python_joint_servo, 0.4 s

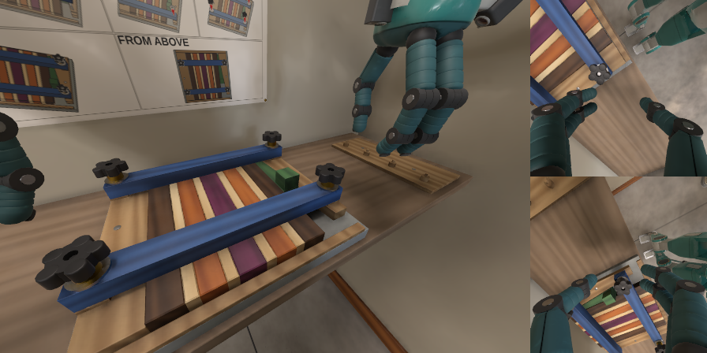R joints 60 74 -38 130 -87 100 87, 339 -243 137, -2 2 -100, -95 32 2, 60, tips 0 -39 145, 12 39 146, -12 38 147. L joints 116 61 -98 135 -80 67 -119, 303 118 134, 1 -1 -100, -85 52 -1, 60, tips 0 39 146, 12 -38 146, -12 -38 147. Torso joints 477. Base. Head -22 33. Camera 191 -33 210, 78 -31 -55, -37 -93 0
right.servo_j([1.054, 1.284, -0.661, 2.275, -1.511, 1.748, 1.525])
right.gripper.move(0.060)
right.move_thumb(0.000, -0.039, 0.145)
right.move_index(0.012, 0.039, 0.146)
right.move_middle(-0.012, 0.038, 0.147)
left.servo_j([2.022, 1.070, -1.709, 2.359, -1.399, 1.169, -2.073])
left.gripper.move(0.060)
left.move_thumb(0.000, 0.039, 0.146)
left.move_index(0.012, -0.038, 0.146)
left.move_middle(-0.012, -0.038, 0.147)
torso.move(0.477)
base.move(0.000, 0.000, 0.000)
head.move(-0.382, 0.580)

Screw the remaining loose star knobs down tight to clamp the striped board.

right.servo_j([0.970, 1.423, -0.564, 2.284, -1.459, 1.726, 0.590])
right.gripper.move(0.061)
right.move_thumb(0.000, -0.040, 0.145)
right.move_index(0.012, 0.038, 0.146)
left.servo_j([2.077, 1.208, -1.759, 2.439, -1.366, 1.163, -1.376])
